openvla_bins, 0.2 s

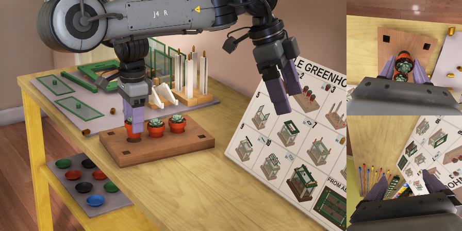R 228 -35 1098, 35 90 25, 39 -39 84, 94. L -102 21 1428, 0 91 41, -42 -38 83, 47. Base. Camera 688, 0 -91 -42

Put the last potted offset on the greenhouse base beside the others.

128 128 128 128 128 128 255 127 136 131 128 128 128 117 128 128 128
